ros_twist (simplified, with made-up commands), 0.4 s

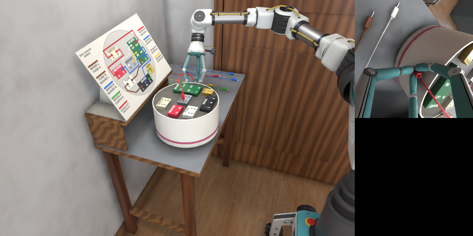R 683 -304 865, -7 59 -81, -1 81 59, 7, tips 0 -7 199, 10 3 199, -11 5 200. Base. Camera 351 764 1553, 29 -73 -61, -94 -32 -7

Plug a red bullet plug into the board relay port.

twist: {linear: {x: 0.000, y: 0.000, z: 0.000}, angular: {x: 0.00, y: 0.00, z: 0.00}}
gripper: {position: 0.000}
thumb: {thumb_x: 0.000, thumb_y: 0.000, thumb_z: 0.000}
index: {index_x: -0.003, index_y: 0.001, index_z: 0.000}
middle: {middle_x: 0.006, middle_y: 0.001, middle_z: 0.000}
cmd_vel: {linear: {x: 0.000, y: 0.000}, angular: {z: 0.000}}
